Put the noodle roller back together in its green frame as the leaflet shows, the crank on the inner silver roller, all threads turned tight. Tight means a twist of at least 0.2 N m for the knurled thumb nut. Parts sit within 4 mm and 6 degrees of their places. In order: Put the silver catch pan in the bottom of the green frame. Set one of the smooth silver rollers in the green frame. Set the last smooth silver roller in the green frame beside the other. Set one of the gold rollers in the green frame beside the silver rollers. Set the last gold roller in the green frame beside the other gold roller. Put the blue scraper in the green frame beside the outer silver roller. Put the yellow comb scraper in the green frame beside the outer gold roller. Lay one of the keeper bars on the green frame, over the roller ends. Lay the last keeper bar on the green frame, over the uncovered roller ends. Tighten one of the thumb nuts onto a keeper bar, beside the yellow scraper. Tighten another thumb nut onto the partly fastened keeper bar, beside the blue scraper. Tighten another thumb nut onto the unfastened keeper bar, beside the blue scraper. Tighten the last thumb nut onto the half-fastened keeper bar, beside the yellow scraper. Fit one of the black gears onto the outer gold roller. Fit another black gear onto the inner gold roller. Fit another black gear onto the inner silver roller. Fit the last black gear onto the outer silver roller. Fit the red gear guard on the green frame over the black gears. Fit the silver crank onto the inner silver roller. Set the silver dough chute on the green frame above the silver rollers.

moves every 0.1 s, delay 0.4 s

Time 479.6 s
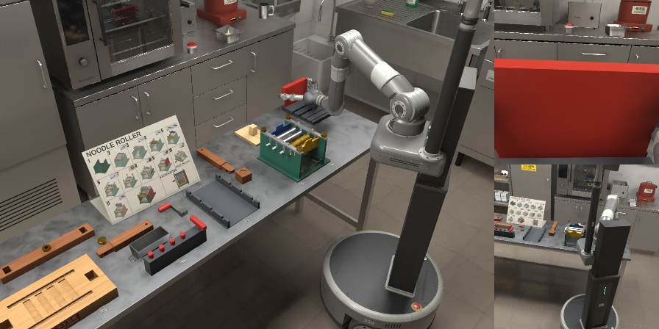C536 R569794823435507576576500565152t500399670i530598673m500598674r470597674e613695740

R500488500
R500489500
R500490500
hold
hold
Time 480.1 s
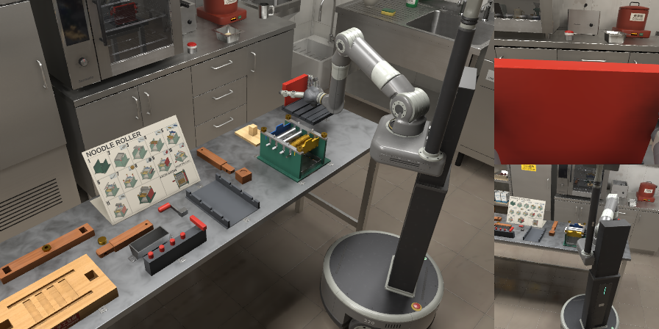C536 R569789823435504576576500565152t500398670i530598674m500597674r470597674e613693739

hold
R501497489500496501500
R503494478500491501500
R505492470500487501500
R505494465500484502500e507495502
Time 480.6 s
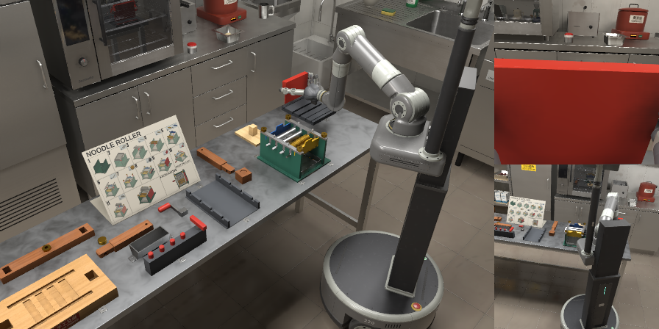C536 R569785823435504576576500565152t500398670i530598674m500597674r470597674e614689738

R505496461500483502500e510497505
R506497459500482502500e510499506
R506498459500481502500
R505500458500480502500
R506500458499480502500
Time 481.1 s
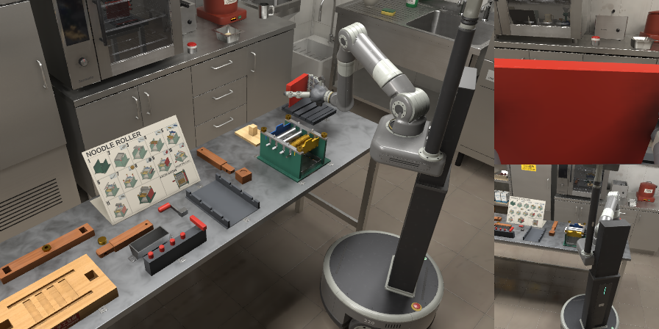C536 R571783808421503561561502579152t500398670i530598674m500597674r470597674e616687737

R506500459499481502500
R505500459500481502500
R505500458500480502500
R505500458499480502500
R505500458499480501500
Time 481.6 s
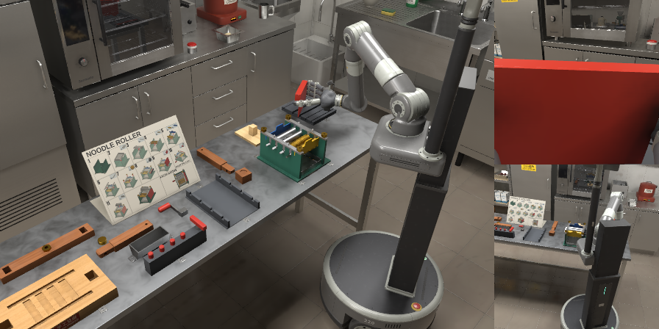C536 R574782785405502531531504595152t500398670i530598674m500597674r470597674e621686740

R504500458500480501500
R504500459500480502500
R505500459499481501500
R504500458499481501500
R503500457499480501500e499502501
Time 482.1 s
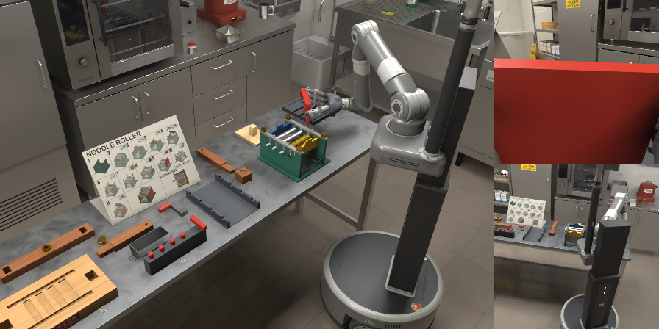C536 R576782761400500497497506600152t500398670i530598674m500597674r470597674e630686745

R503500458499480501500e494503499
R503500458500481501500
R503500459500482501500
R501501462499484501500
R497503465499486500500
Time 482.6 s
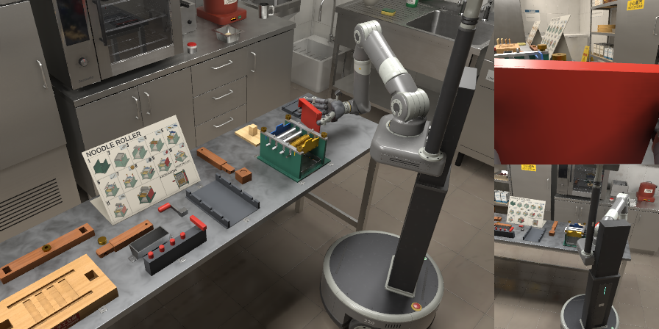C536 R579782738407498463463507593152t500398670i530598674m500597674r470597674e634687746

R492504471500490500500t500516507m500488505r500491504
R490505477500494500500
R490505483500497500500e485505495
R490504489
R494502494
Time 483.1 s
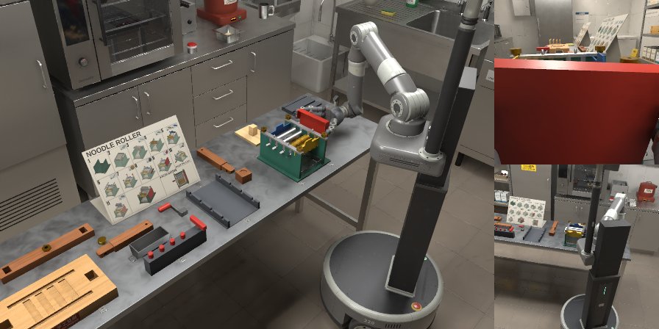C536 R579783717421496438438507578152t500398670i530598674m500597674r470597674e629688745

hold
R500500501
hold
hold
hold
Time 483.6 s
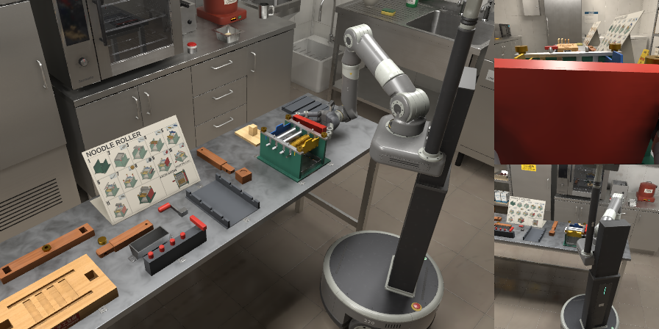C536 R574785710424496435435507576152t500399669i530598674m500597674r470597674e623690743

R501500499
R501501499
R501502500500499500500
R501503500
R500503500
hold
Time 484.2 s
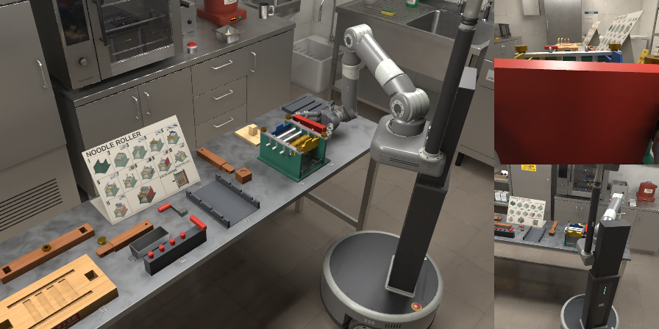C536 R574785710424496435435507576152t500399669i530598674m500597674r470597674e623690743

R501500501
R503500502
R504500503
R503500502
R502500502
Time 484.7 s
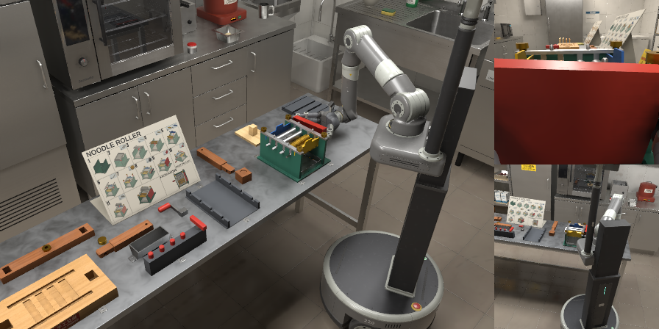C536 R575786710424496435435507575152t500399669i530597674m500597674r470597674e623691744

R502500502
R500501501
R497502500501501499500
R496502499
R496503498500500498500
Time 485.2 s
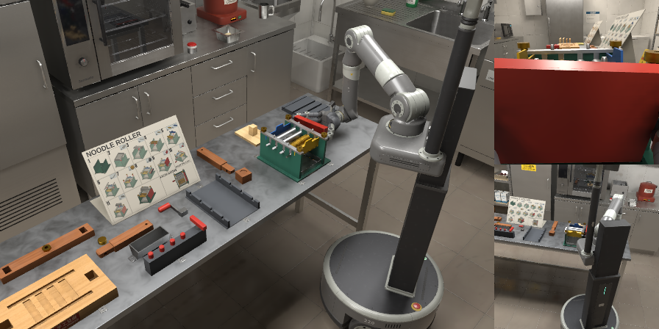C536 R576786711424496435434507575152t500399669i530597674m500597674r470597674e624691744

R497504498501500499500
R500500500500500500500
R499498502498500499500
hold
Rr500493503
